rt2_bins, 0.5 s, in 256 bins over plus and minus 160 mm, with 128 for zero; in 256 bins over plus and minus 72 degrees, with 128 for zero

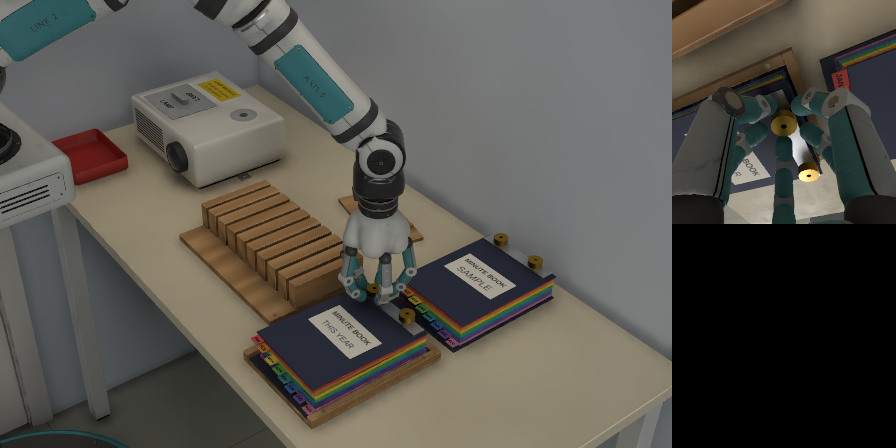R 507 -387 824, 0 0 -100, 17 -99 0, 33, tips 0 -24 147, 23 -8 146, 14 20 146, -14 20 146, -24 -8 147. Base. Camera -312 -1234 1756, 54 62 -57, 76 -65 1

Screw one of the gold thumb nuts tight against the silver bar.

0 128 128 128 128 128 229 202 128 128 128 128 128 128 128 128 128 128 128 128 128 128 128 128 128 128
